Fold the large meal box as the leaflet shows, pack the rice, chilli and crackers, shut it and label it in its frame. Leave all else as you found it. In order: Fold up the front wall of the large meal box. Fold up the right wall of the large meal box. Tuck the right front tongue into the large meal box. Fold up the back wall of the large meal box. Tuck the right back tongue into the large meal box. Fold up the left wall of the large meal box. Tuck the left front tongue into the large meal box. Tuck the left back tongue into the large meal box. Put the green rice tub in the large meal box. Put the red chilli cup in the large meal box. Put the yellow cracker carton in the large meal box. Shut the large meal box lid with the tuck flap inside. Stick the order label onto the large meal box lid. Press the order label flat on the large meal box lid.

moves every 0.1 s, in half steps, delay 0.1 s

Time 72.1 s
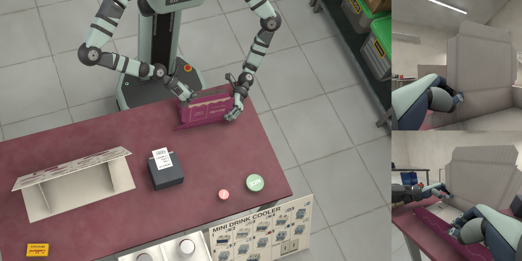C563 R548955516562574527546494411000t513534604i518542605m504541604r490537602e442893520 L581957494430543443467551579000t516457600i517449605m503454604r490456602e624905583

Rt500526486i498484491m500496498 L496504502515500504500
Rt499510497i499494498m500499500r500499500 L496506502e506496504
Rt500499500i499500500m500501500r500501500 Lt499485491r500501500
R501498502i500501500
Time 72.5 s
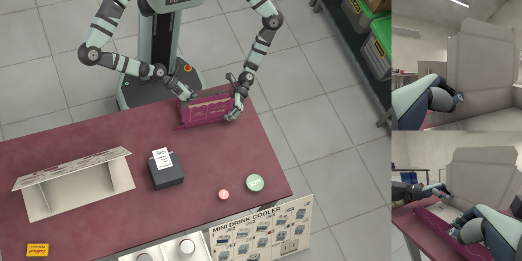C563 R548955516562574527546494411000t513533604i518543605m504541605r490538602e442894520 L581957494429545446466546582000t516457600i518449605m503453604r490456602e626903584

Rt500500499r500501500
Rt500500499i501501500m500501500r500502500
Rt500498499i500503499m500503500r500504500 L497506503502500499500
Rt500494500i500509500m500509501r500507500
Rt500490500i500512499m500513500r500514500 Lt498485491
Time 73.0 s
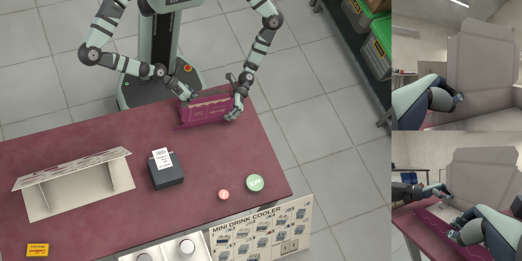C563 R548954516562574527546494411002t513529604i518545605m504543605r490541602e442894520 L581957494429545446466545582000t516457600i518449605m503453604r490456602e626903584

Rt499489501i500511501m500513501r500518501
Rt499494500r500513500
Rt500499500m499504500
Rt500501500i500501500
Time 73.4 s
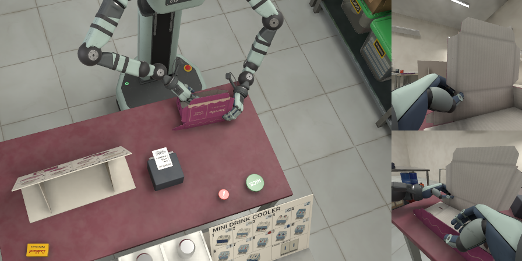C563 R548954516562574527546494411024t513520604i518557605m504556605r490557603e442894520 L581957494429545446466545582000t516457600i518449605m503453604r490456603e626903584

R500498500
Lt497485491m501507496
R498496501
R498492501
R498474501
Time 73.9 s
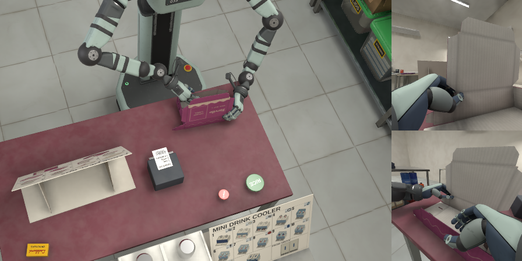C563 R548954516562574527546494411024t513521604i518558605m503557605r490558602e441893520 L580957494429545446466545582000t516457600i518449605m504453604r490456603e626903584

R496452500
R480440496e472466502 Lt496485491m500508496r500499500
R467442491e459460508
R475462494e472472506
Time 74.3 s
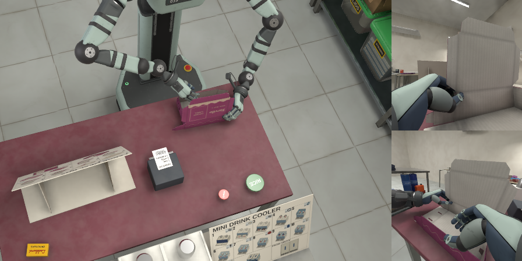C563 R546946515562574527546494411024t513521604i518558605m503557605r490558602e438888519 L581957494429545446466545582000t516457600i518449605m504453604r490456603e626903584

hold
R500498500 L498506501
hold
hold
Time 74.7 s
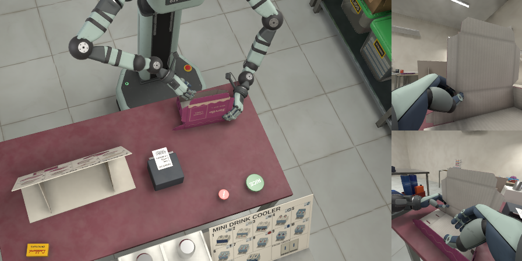C563 R543941514562574527546494411024t513521604i518558605m503557605r490558602e434885520 L580957494429545446466545582000t516457600i518449605m503453604r490455603e626903584

hold
hold
R497500499
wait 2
Lt495486492r500501500
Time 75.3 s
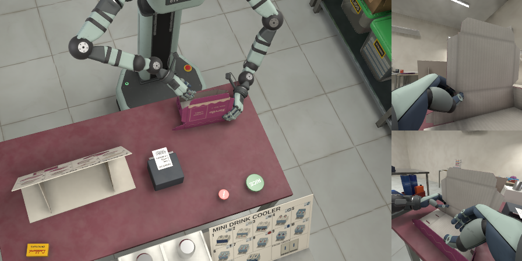C563 R543941514562574527546494411024t513521604i518558605m503557605r490558602e434885520 L580957494429545446466545582000t516457600i518449605m503453604r490456603e626903584

hold
Rt500499500i500502500
Rt500493502i499509502m500494497r500496498
Rt500482502i497520501m501482481r501482487
Rt500474500i496525499m502481468r501477473
Rt500475498i496522497m501487466r502480461
Ri498514497m501496476r501492466
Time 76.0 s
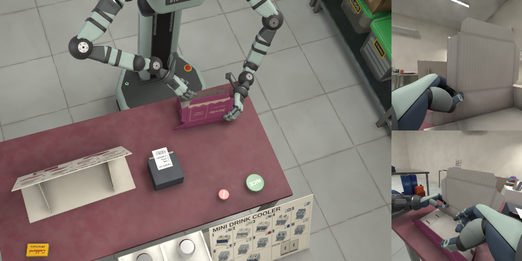C563 R543941514562574527546494411040t513506606i516575607m504541588r491542590e434885520 L580957494429545446466545582000t516457600i518449605m503453604r489456603e626903584

Ri498506498m501498490
Ri499502499m500499495r500500493
Rm500500497r500500498
R497500497494494501500t500507501i500497501r500500499
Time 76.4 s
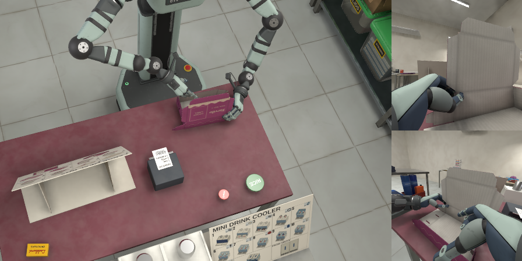C563 R543941514562574527546494411060t513490603i513589604m505536565r492534557e434885520 L580957494429545446466545582000t516457600i518449605m503453604r489456603e626903584

R492502488484482499500t500511501i500494501
R487502482475474498500t500513501i500491502
R485504481473472499500t500512500i500489501
R485504481475472498500t500512500i500489500
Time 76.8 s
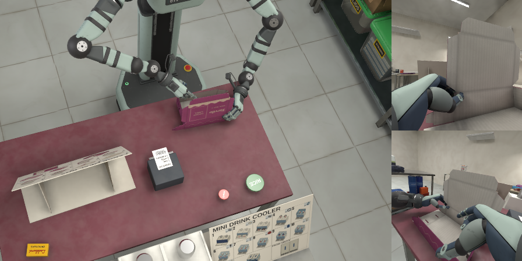C563 R541941512559576526556485418048t513499604i513583605m505537563r492534556e433884521 L580957494429545446466545582000t516457600i518449605m503453604r489456603e626903584

R485504481475472498500t500512500i500489500
R485502481473472499500t500512500i500490500
R487504482473472499500t500511500i500490500
R487504482475472498500t500508500i500489500 Lt494485491
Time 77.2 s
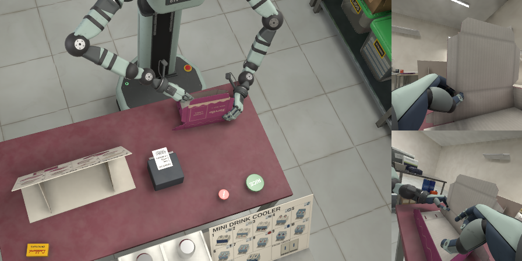C563 R538942507554581523571470437028t513513605i513570605m505537563r492534556e431881521 L580957494429545446466545582000t516457600i518449605m503453604r489456603e626903584

R487502482475472498500t500501500i500496500
R485504481473472499500t501514496i502483496m500500498r500500498
R485504483473472499500t500500499i500498500m500499500r500500499
R485504483475472498500t500503499i500495499e505498496
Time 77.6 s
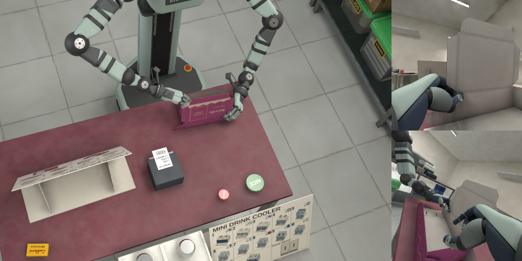C563 R535943503551584518582459460015t513521604i513560605m505537562r492534555e431880521 L580957494429545446466545582000t515457600i518449605m503453604r489456603e626903584

R485504483475472498500t501512497i501488497m500500499r500500499e506500495
R485504481475472498500t500498501i499500500m500501500r500500501
R486504480474472501500t501507499i501492498m500500499r500500499
R487504482474472501500t499491502i499509502m500500501r500500501
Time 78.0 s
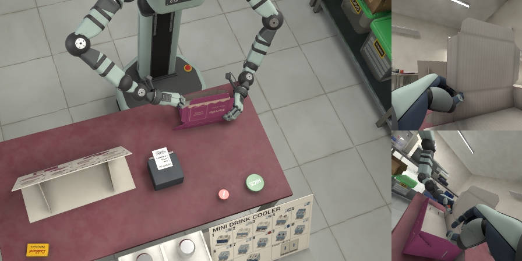C563 R531944498549587512587453487000t513530602i514548603m505537561r492534554e433879520 L580957494429545446466545582000t515457600i518449605m503453604r489456603e626903584

R485504483475472498500r500500501
R486504480475472498500i499508502
R488504479473472499500
R491504480473472499500
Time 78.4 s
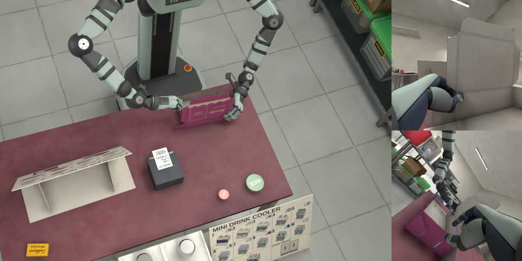C563 R528946494547588505587452515011t512522604i513556605m505537562r492534555e436877517 L580957494429545446466545582000t515457600i518449605m503453604r489456603e626903584

R493506479475472498500
R495506480475472498500
R494508478473472499500
R494508478473472499500
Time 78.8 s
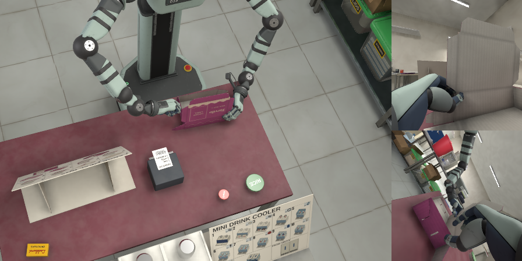C563 R527947489548588498580457541013t512521604i513557605m505537562r492534555e441874514 L580957494429545446466545582000t515457600i518449605m503453604r489456603e626903584

R494506478476474500500
R494506478476474500500
R494506478473472499500
R494508478473472499500
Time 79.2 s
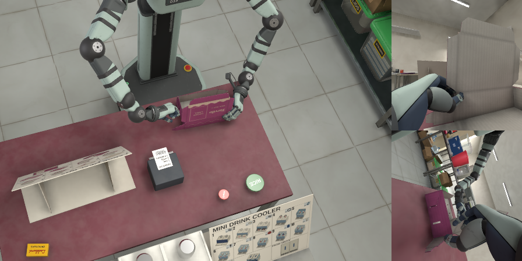C563 R526948483550586492569467564013t512521604i513557605m505537562r492534555e448872510 L580957494429545446466545582000t515457600i518449605m503453604r489456603e626903584

R494506478473472499500
R494506478475472498500
R494506478475472498500e547488487
R495506485480478500500 Lt493486491m501509495
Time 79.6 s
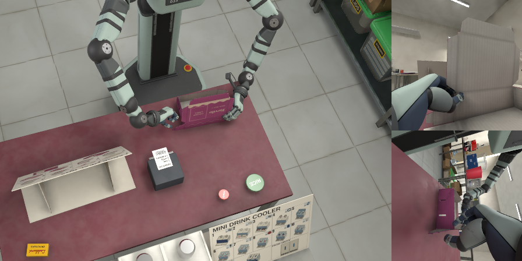C563 R524950478553584486553480583013t512521604i513557605m505537562r492534555e455870508 L580957494429545446466545582000t515457600i518449605m503453604r489456603e626903584

R497500493489490501500
R498500501
hold
hold
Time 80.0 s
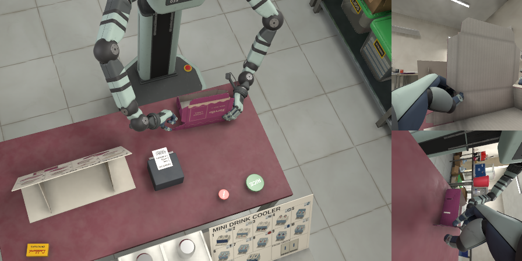C563 R524951476555582483544489589013t512521604i513557605m505537562r492534555e460868507 L580957494429545446466545582000t515458600i518449605m504453604r489456603e626903584

hold
hold
R501500502
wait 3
R504514509498498501500 L500506500509500500500
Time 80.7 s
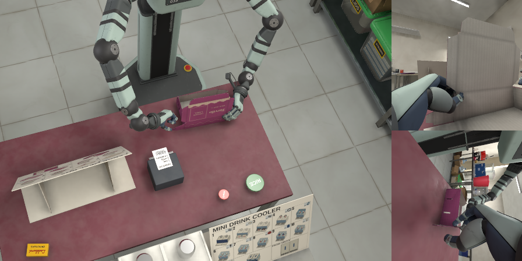C563 R524951476555582483544489589013t512521604i513557605m505537562r492534555e460868507 L580957494429545446466545582000t515458600i518449605m504453604r489456603e626903584

R510530513496498502500 L499506498514500502500
R514536511 L500506500510500502500
R514532507498500501500e526526499
R515532504e529530500
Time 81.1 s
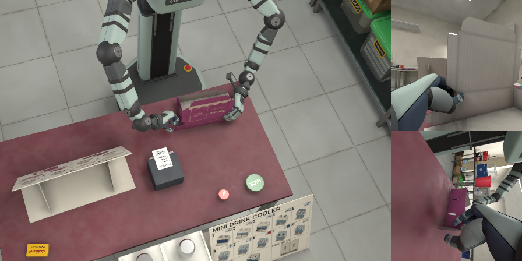C563 R526957477554582483543490590013t512521604i513557605m505537562r492534555e462871506 L580957493428546448465540585000t515458600i518449605m504453604r489456603e628901583

R514528502t500501500i499498500e523532503
R507518501504506498500t500504500i500495500e506526504
R500504500507512497500e495520504
R496500500509514496500t500504500i500495500
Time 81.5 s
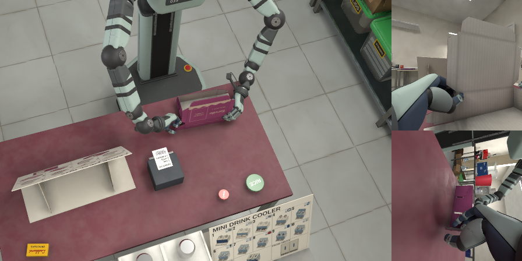C563 R529962477554582482546489588010t512523604i513555605m505537562r492534555e466876507 L580957493428546449465540585000t515458600i518449605m504453604r489456603e628901583

R496498502510516498500t500503500i500497500
R496498502512518497500t500503500
R497498503514522496500t500501500i500497499
R497500503517526494500t501509497i502489496m500500499r500500499
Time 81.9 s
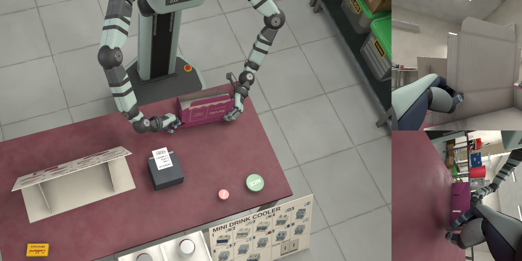C563 R528962477554583482558479579004t513527604i513551605m505537562r492534555e461879508 L580956493428546449465540585000t515458600i518450605m504453604r489456603e628901583

R499498503519530493500t500501500i500499500m500500501r501500500
R497498503521532493500t501504499i501496499m500500499r500500499
R497498503521532493500t501510497i501491497m500500498r500500498
R500500504521532493500t502517494i503484493
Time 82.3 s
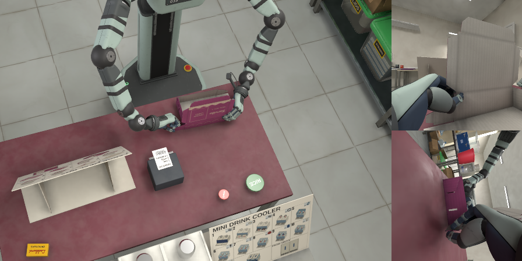C563 R528962478554583482571467562000t512529604i514547605m505537562r492534555e456881510 L580956493428547448465540585000t515458600i518449605m504453604r489456603e628901583

R500498504521532493500t502513495i502488494m500500497r500500498
R501498506521532493500t502509497i501493497m500500497r500500498
R503498505521532493500t502505499i500497499r500500498
R503498505519532493500t502503499i500499500m500500497r500500498
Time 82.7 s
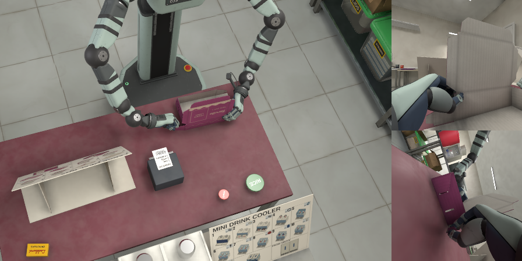C563 R528962479554583483581455537000t511533603i514542603m505537558r492534552e450885513 L580956493428547448465540585000t515458600i518449605m504453604r489456603e628901583

R505498506519530493500t503501500i500501501r500500498
R506498508516526492500t503500500i500502501m500500497r500500498
R508498507515522493500t502500500i499503501m500500499r500501499e484516514
R510498507512518497500t501499501i499503501m500500501r500501500
